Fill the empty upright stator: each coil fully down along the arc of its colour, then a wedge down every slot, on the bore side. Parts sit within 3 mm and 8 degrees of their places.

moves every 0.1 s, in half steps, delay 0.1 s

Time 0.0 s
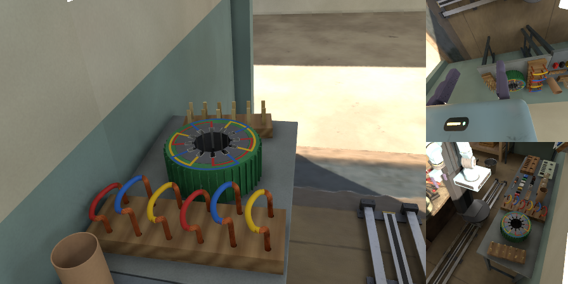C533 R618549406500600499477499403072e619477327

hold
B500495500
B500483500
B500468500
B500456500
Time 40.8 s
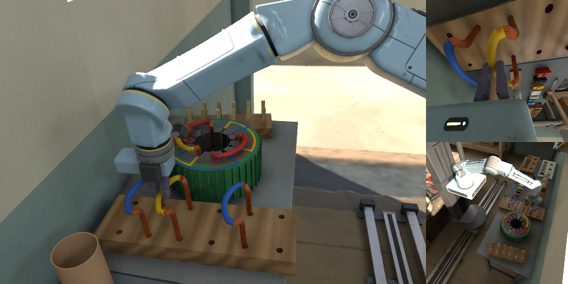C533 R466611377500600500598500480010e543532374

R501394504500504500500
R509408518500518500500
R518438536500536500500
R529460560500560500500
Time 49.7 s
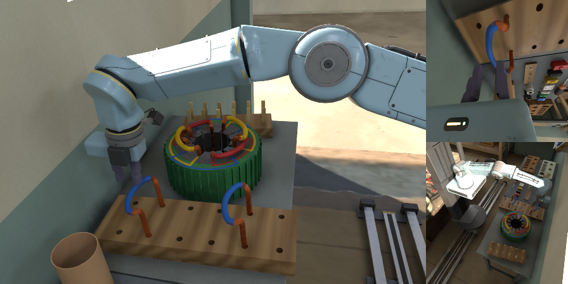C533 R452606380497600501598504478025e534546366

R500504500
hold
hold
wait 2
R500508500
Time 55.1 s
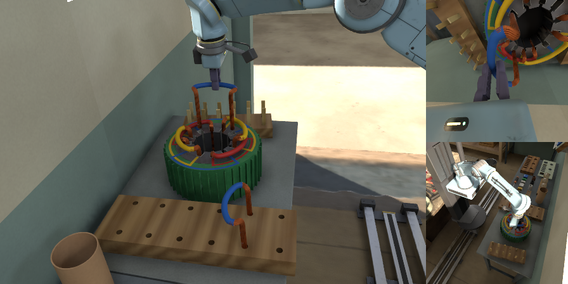C533 R493588445502600509478509403010e558530394

R500510500
R498510498
R498510498
R500508500
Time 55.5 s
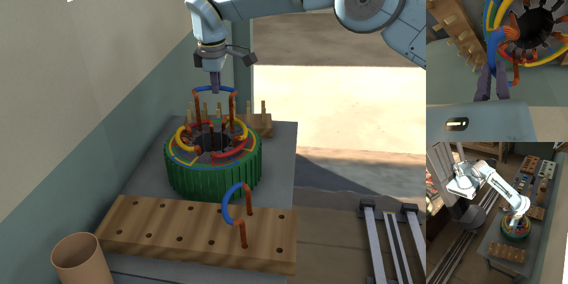C533 R493590445502600508478508403010e559530394

R500506500
R500504500
R500504500
R500504500
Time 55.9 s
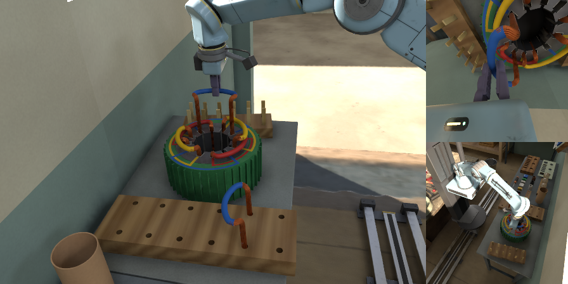C533 R493592445502600508478508403010e558530394

hold
hold
hold
R500506500
R500518500
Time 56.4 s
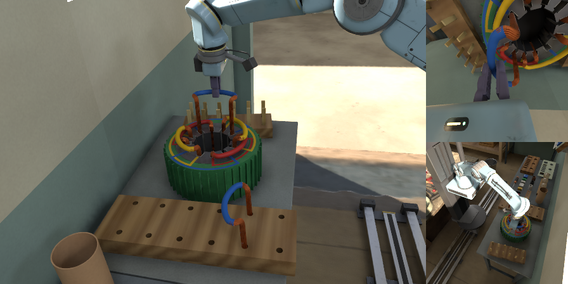C533 R493593445502600508478508403010e558531395

R500532500
R500542500
R500544500
R500540500
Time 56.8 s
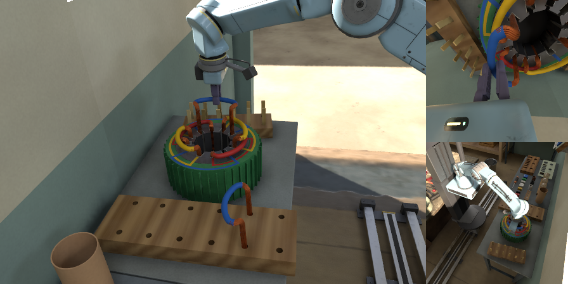C533 R493599445502600508478508403010e558532395

R500528500e502510511
R500518500
R502512500
R500508500
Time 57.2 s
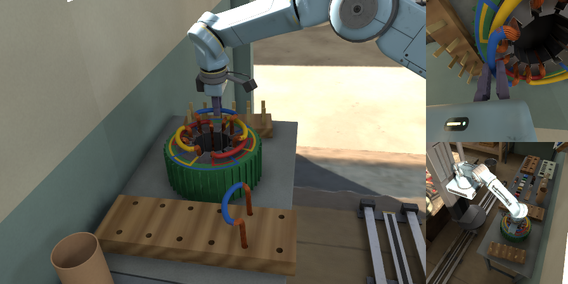C533 R493606445502600508478508403010e558535397

hold
hold
R500502500500500500510
R500502500500502500507
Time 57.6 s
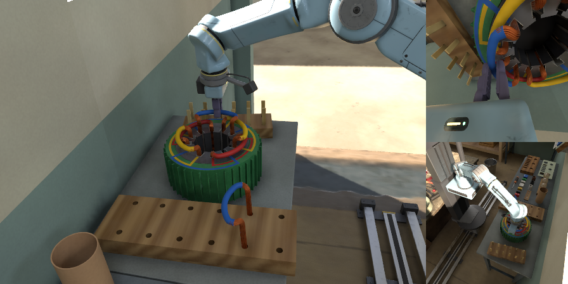C533 R493607445502600508478508403010e558535397

hold
R500498500500500500500
hold
hold
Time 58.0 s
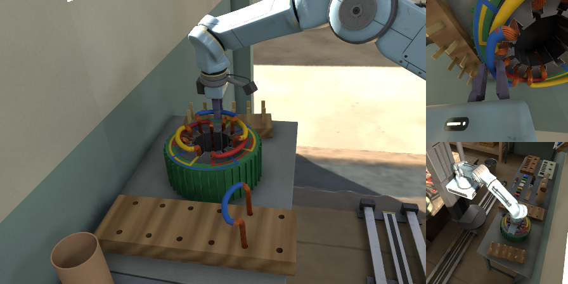C533 R493607445502600508477508403017e558535397

hold
R499486496
R500470492500498500508
R501462486500494500500
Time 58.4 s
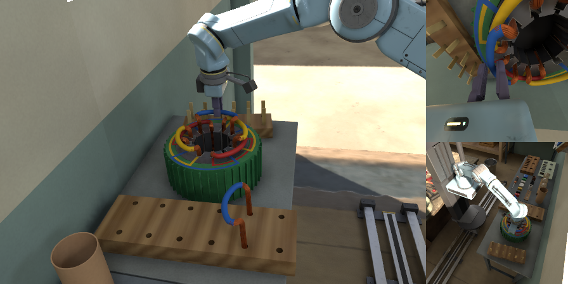C533 R492605445502600508477508403017e558535397

R502468478500488500500
R503480452498472500500
R506492424498456500500
R507500400498440500500
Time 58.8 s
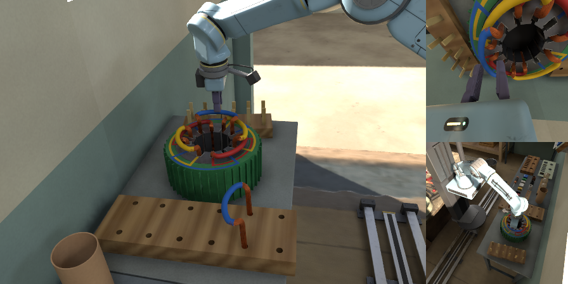C533 R493599437500600507493507401025e560527394

R508502383496428499500
R510502374496422499500
R510502374496422497500e525456474
R508504373496422497500
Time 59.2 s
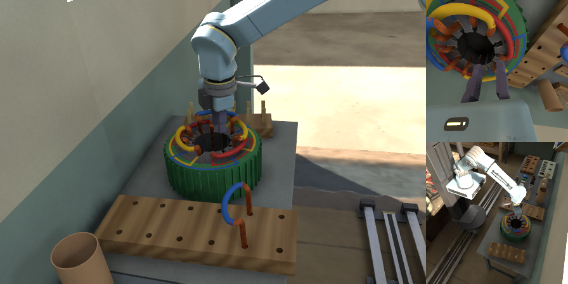C533 R495600411498600504546505411025e566514387

R507504377496424497500
R509502378496424497500
R507504385499428496500
R505512407498442498500
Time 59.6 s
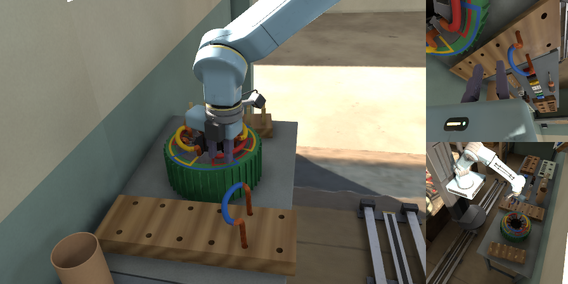C533 R497600384498600501587502451025e569507382

R504518427498456498500
R502524456498472498500
R500528478498486500500
R501524494
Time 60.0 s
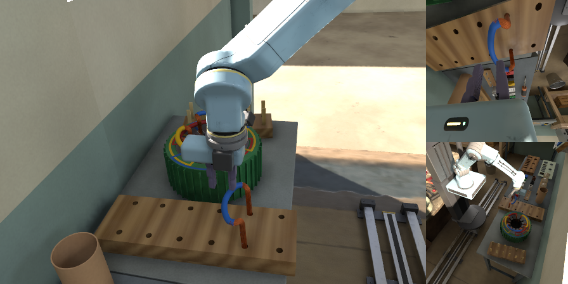C533 R498605371500600500598500479025e566507378

R500512500500500500500
R500504500
hold
hold
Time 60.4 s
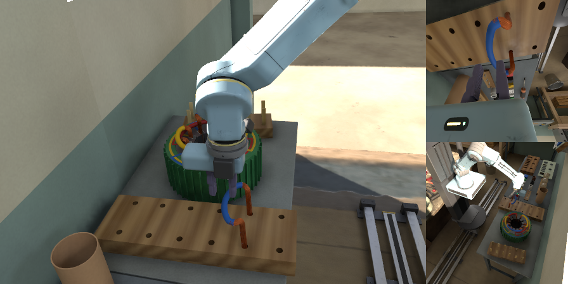C533 R498607370500600500598500480025e565508378

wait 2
R500508500500498500500
R498516500
R498526500500498498500
R498530502
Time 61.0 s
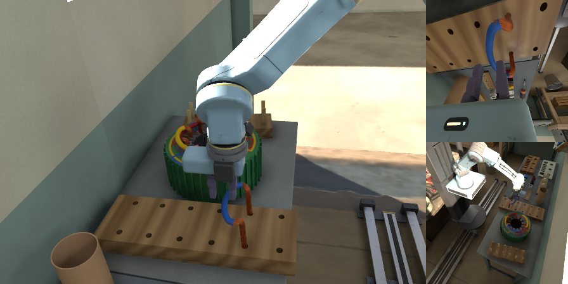C533 R498609370500600500598500481025e564509379

R496526501
R496518499
R498510500
R498504502
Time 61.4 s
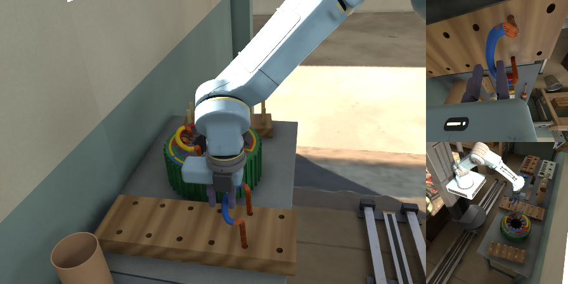C533 R497615370501600500598499481025e561512379

hold
R498500502500500500475
hold
hold
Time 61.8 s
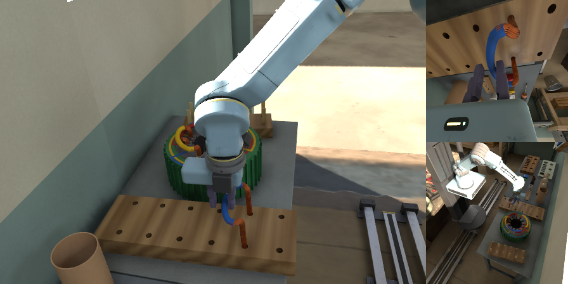C533 R497615370501600500598499481019e561513379

hold
hold
hold
hold
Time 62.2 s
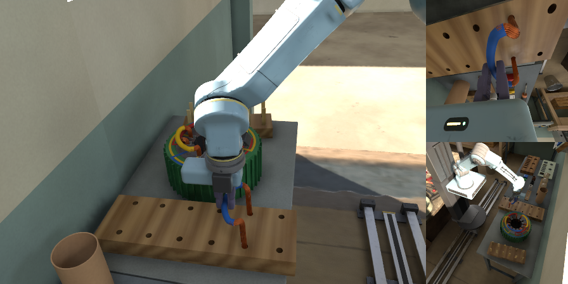C533 R497615370501600500598499481010e561513379

hold
R498484500e509494504
R498464500
R500442500
R500424500
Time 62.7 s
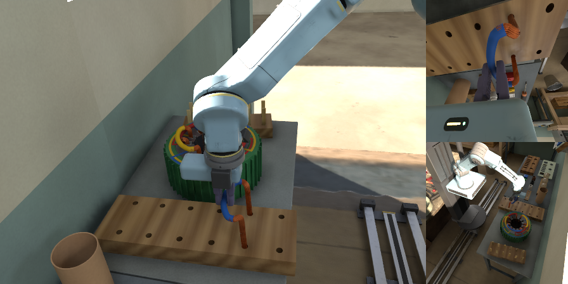C533 R497611370501600500598499481010e563511380

R500404500
R500394502500504500500
R500412510500518500500
R499438524500536500500
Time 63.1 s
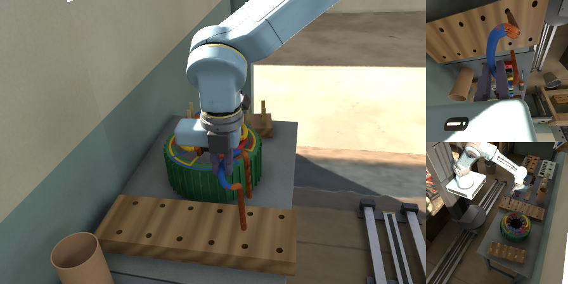C533 R497592371500600500598500480010e570503376

R499464538500560500500
R501478549500580500500
R504486552500588500500
R509486551502590500500e506494499
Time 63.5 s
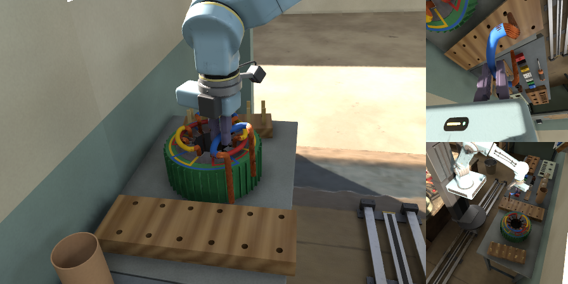C533 R497582378500600500581500441010e573499373

R512484545502590500500
R512486543502592500500
R513486537500592500500
R514486533500592500500
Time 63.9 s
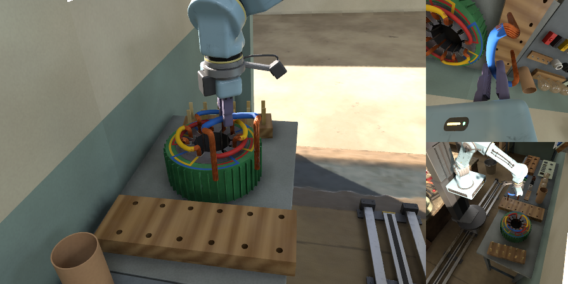C533 R499579389500600501524501403010e574498372

R515486527500590500500
R512486521500590500500
R511488518500592498500
R507492516500592498500
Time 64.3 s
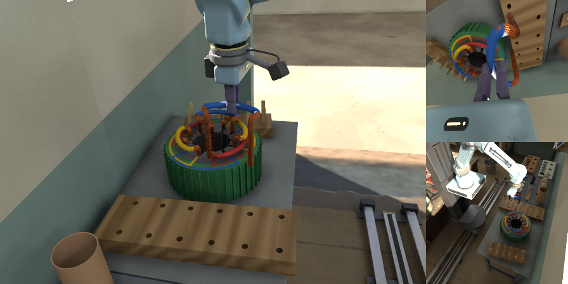C533 R502576395501600502457502410010e574496369

R504496513500590500500
R500498508500592500500
R497500506500592500500e487506492
R491500506498590498500
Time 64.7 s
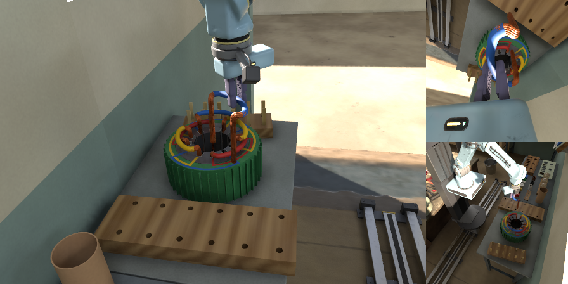C533 R503575398502600501409502460010e572496366

R488498508498592500500
R483500505500592500500
R478500508500590500500
R473498511498590500500
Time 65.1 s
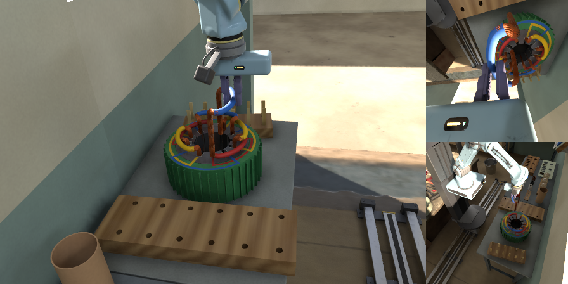C533 R500575399503600499404503528010e568498363

R471498513498594500500
R469498514498592500500
R466500520500592500500
R465500526500590500500
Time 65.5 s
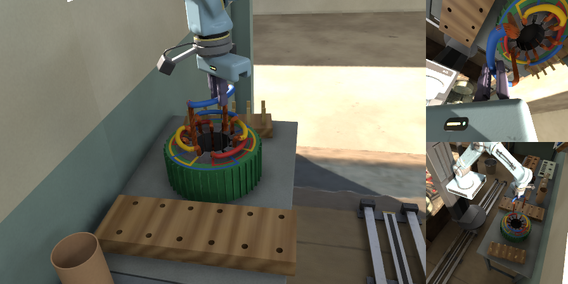C533 R494575402503600496444504583010e560504362

R465502526500586502500
R467508526500578502500e471536513
R476524520500558500500
R487544516500536500500
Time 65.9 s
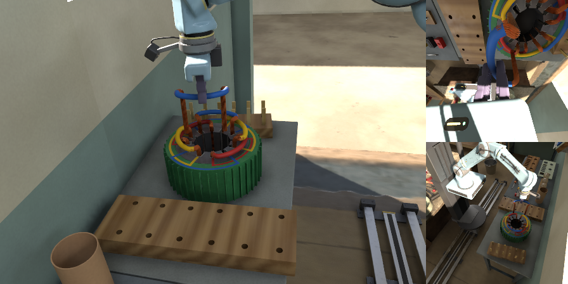C533 R486576407500600496506504600010e553512363

R495548507500516502500
R498542502
R500528498500500500500
R500516498
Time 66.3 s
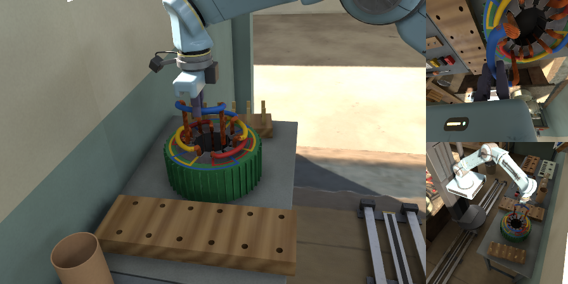C533 R484586409499600495522505597010e549516365

hold
hold
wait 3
R500502500
R502504500
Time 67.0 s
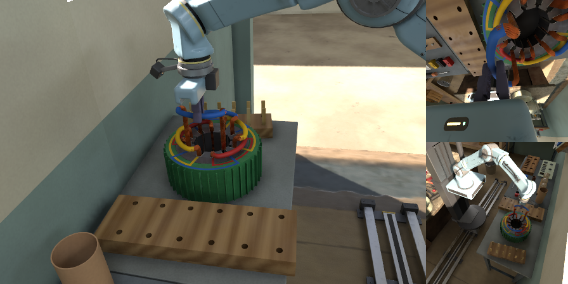C533 R484588409499600495522505597010e549517365

R502508500500502498500
R502508502
R502510502
R502510500
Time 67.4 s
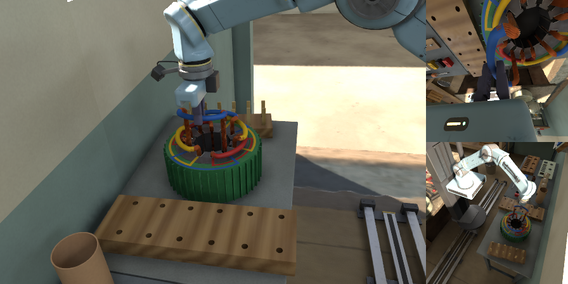C533 R484589409500600496523504597010e549517365

R500508500
R500508500
R500506500
R500504500
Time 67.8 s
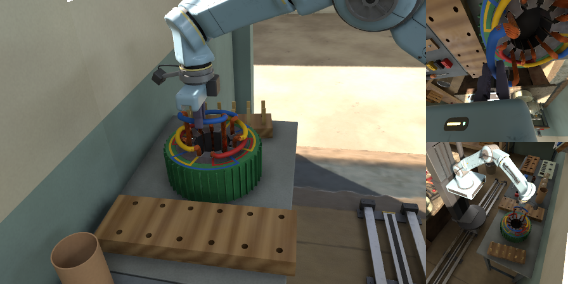C533 R485592409500600496523504597010e548518365

R500502500
hold
hold
R500508500
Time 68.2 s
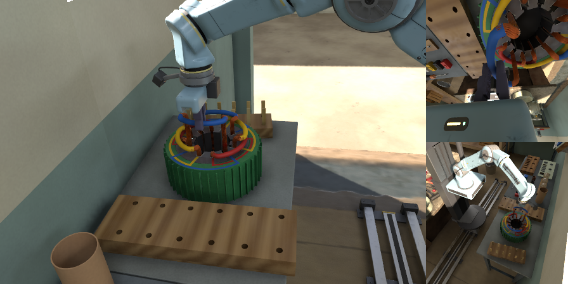C533 R485592409500600495523504597010e548518365

R500518500
R500532500
R500542500
R500544500
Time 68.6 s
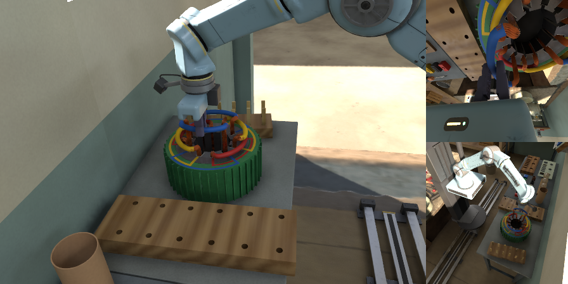C533 R485598409500600496523504597010e547520365

R500538500
R500528498
R500518500
R500512500
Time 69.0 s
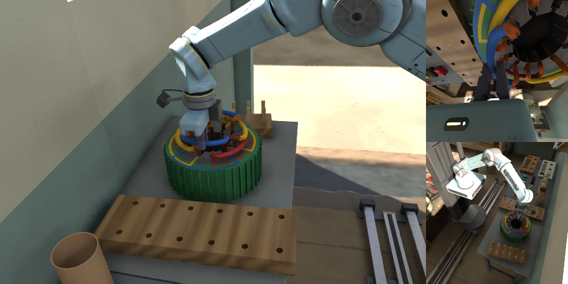C533 R485606409500600495523504597010e545523366

R500506500
R500502500
hold
hold
R500500500500500500510
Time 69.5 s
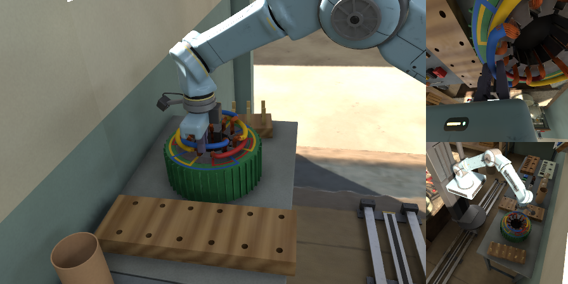C533 R485607409500600496523504597010e545524366

R500500500502500500507
hold
R500500500500500500500
hold
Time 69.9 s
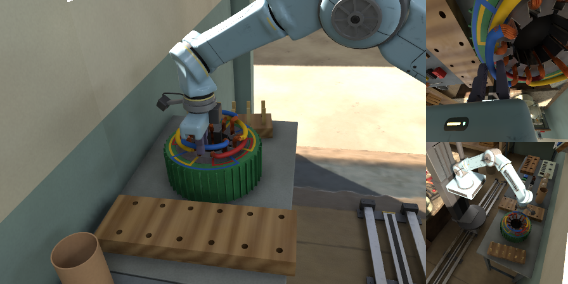C533 R485607409500600496523504597017e545523365

hold
hold
R502484502
R501464504
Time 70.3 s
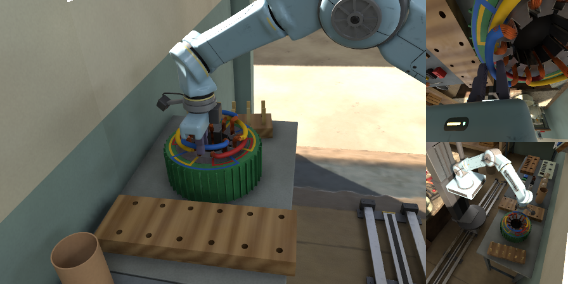C533 R485607409500600496523504597017e545523366

R502436502500498500500
R502420500500492500505
R503430494500474500500
R504456491500454500500
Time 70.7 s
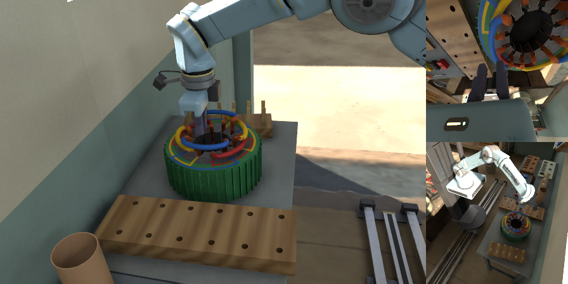C533 R485592410500600496518504598021e548519365

R503482484500434500500e517482507
R506496481502418500500e517482509
R508502479502410500500e515484507
R506504477502408500500e515486505
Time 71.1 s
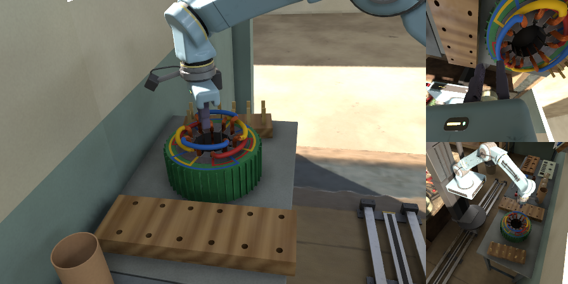C533 R486589406501600497466503594022e551514366

R506504477502408500500
R508504477502408500500
R509502475500408500500
R509502475500408500500
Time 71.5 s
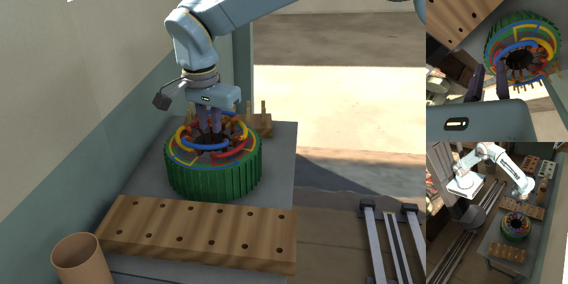C533 R488590401502600499413503549022e555511367

R509504475502408500500
R511504474502408500500
R513504474500408500500
R513504474500408500500
